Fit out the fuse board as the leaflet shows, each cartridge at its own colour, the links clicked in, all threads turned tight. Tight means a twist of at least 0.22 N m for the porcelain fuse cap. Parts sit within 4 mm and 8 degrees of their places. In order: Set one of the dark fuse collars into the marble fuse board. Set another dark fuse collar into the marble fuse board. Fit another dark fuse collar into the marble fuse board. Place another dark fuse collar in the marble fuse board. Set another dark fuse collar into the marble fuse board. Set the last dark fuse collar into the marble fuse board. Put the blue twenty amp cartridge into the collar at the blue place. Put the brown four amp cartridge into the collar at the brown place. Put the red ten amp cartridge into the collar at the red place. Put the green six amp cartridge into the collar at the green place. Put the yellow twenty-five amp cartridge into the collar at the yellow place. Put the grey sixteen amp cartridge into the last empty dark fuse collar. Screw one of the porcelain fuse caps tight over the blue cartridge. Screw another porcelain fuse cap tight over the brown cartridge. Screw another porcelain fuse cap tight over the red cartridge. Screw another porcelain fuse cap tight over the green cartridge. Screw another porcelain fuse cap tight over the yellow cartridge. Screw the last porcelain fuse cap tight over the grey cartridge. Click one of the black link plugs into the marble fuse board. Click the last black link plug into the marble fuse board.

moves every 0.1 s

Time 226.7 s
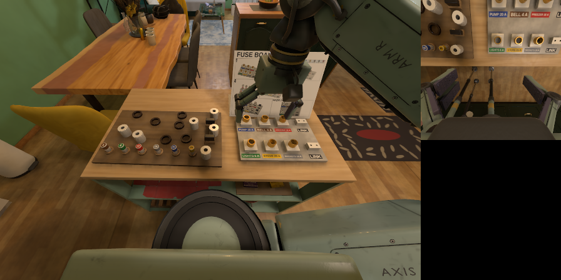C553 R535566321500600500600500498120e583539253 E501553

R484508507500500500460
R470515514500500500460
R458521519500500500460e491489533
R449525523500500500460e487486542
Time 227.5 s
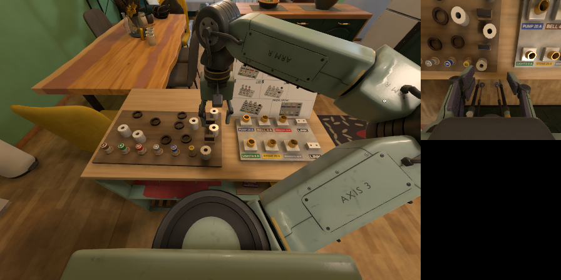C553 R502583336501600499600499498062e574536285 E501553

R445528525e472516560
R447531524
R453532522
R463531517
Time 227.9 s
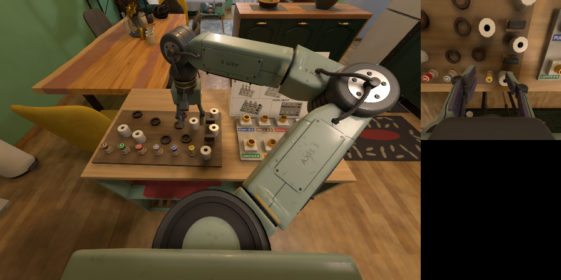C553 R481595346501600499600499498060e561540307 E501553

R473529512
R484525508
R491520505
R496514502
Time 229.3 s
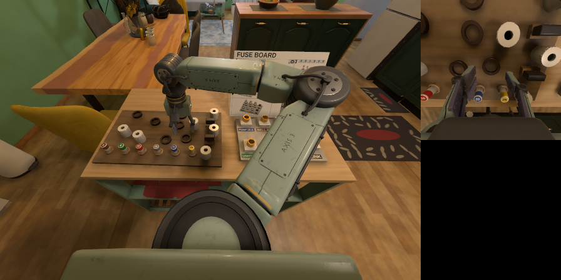C553 R472611350500600500600500498060e556547316 E501553

R501532500
R500528499
R500521500
R500513500
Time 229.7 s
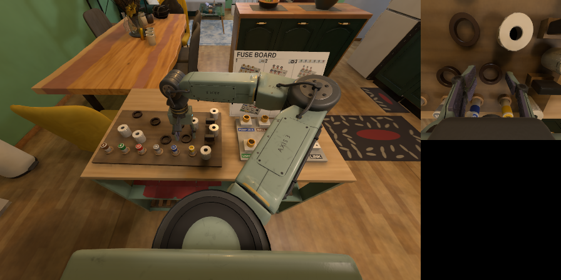C553 R473623350500600500600500498060e556552318 E501553

R500507500
hold
hold
hold
hold
R500500500500500500482
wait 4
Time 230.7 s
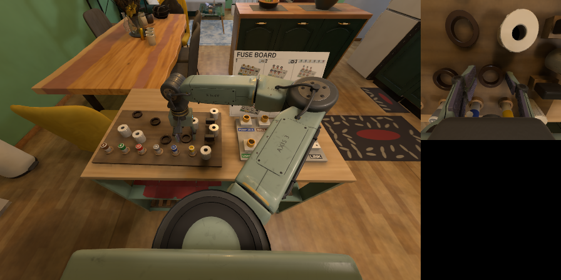C553 R473624350500600500600500498060e556553318 E501553

hold
hold
hold
hold
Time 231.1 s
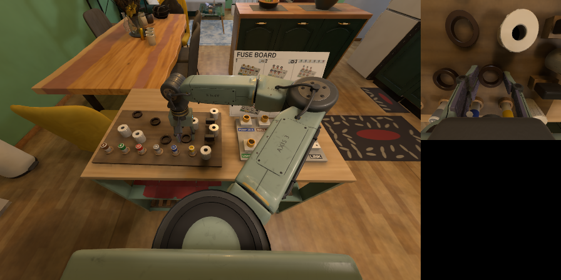C553 R473624350500600500600500498049e556553318 E501553

hold
R500500500500500500491
hold
hold
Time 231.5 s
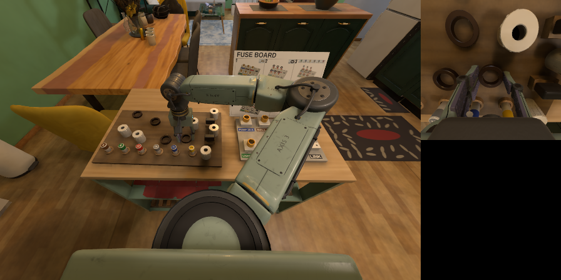C553 R473624350500600500600500498048e556553318 E501553

hold
R500491500
R502479501
R509464503
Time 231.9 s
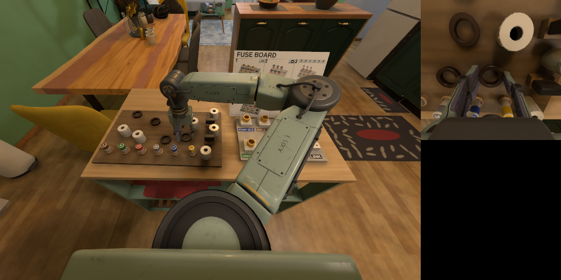C553 R473622350500600500600500498048e556551317 E501553

R519454506
R538460513500501500500
R554475518500502500500
R564489521500503500500
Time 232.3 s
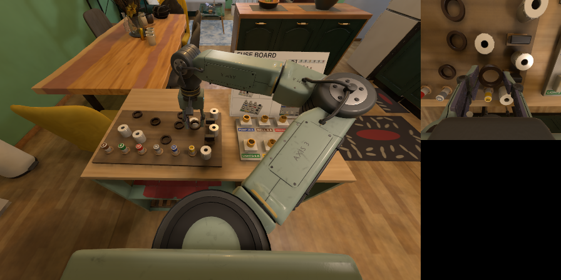C553 R487605355500600500600500496048e564546307 E501553

R565496522500503499500
R566500522500503499500e521504473
R566501522500503499500
R567501522500503499500
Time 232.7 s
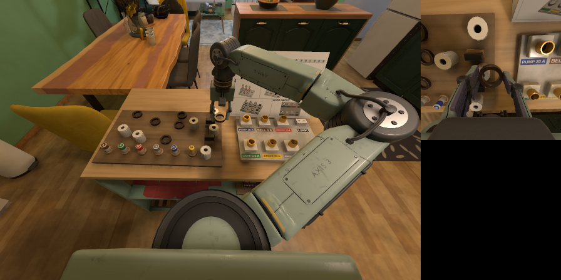C553 R514604364500600500600500492048e574549296 E501553

R563501521
R555504519500502499500
R543507515
R532509511
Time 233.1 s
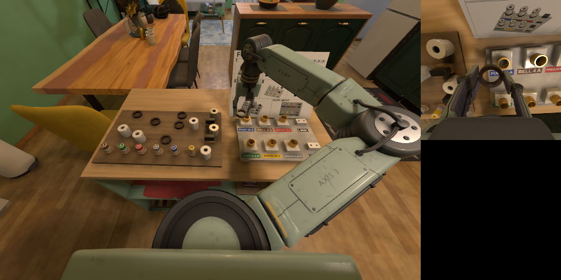C553 R535605371500600499599500490048e577552291 E501553

R521510507501500500500
R511510504
R506509502
R502505501
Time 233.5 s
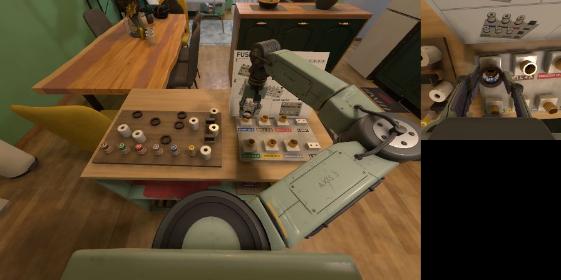C553 R544609373500600500599500489048e579555290 E501553

R500502500
hold
hold
hold
R500502501
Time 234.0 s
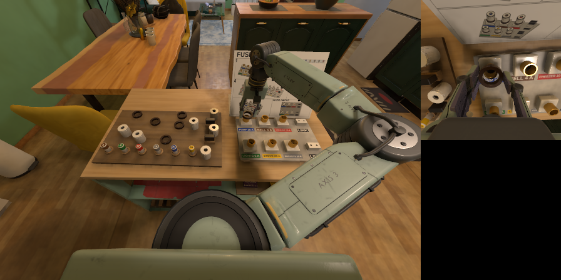C553 R544610373500600500599500489048e579555290 E501553

R499504502
R499505502
R500504501
R500504500
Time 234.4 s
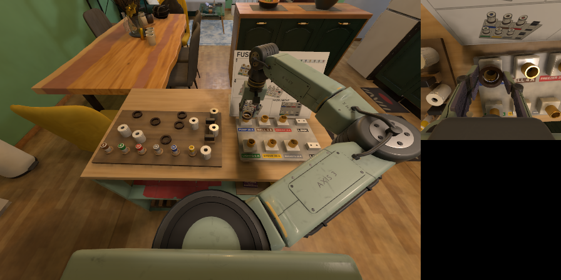C553 R544612374500600500599500489048e579556291 E501553

R500505499
R500506500
R500507500
R500508500
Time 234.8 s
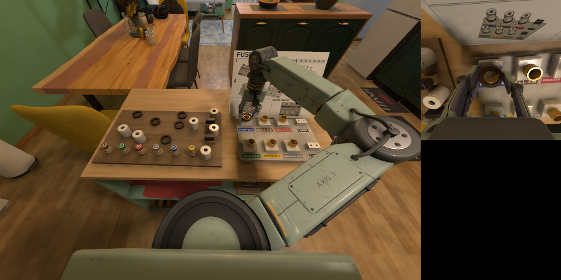C553 R543614374500600500599500489048e579557291 E501553

R500508499
R500508500
R500507500
hold
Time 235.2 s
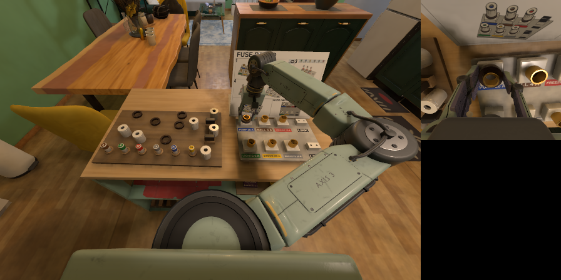C553 R543617374500600500599500489048e579559291 E501553

R500501500
hold
hold
R500500500500500500512
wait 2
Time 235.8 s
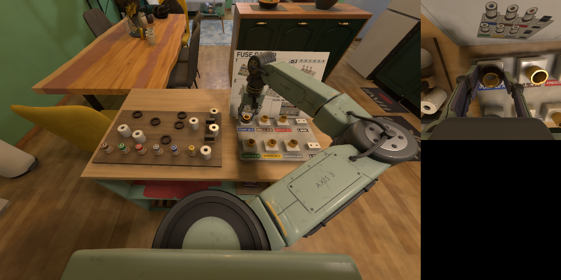C553 R543618374500600500599500489050e579559291 E501553

hold
hold
hold
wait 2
R500492500
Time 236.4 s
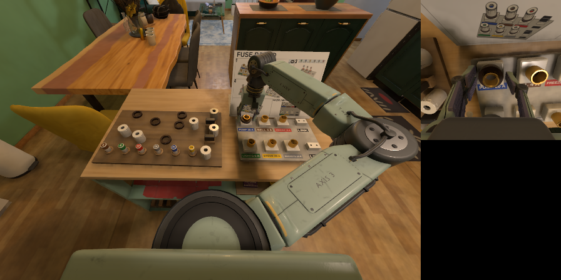C553 R543617374500600500599500489060e579559291 E501553

R498483500
R488472502
R474467505
R456473508
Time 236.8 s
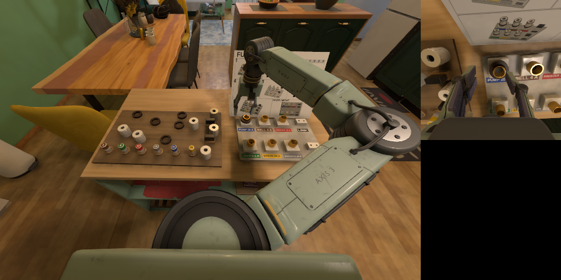C553 R536606375500600500599500489060e577554293 E501553

R444485509
R436495510
R436498511
R435500511
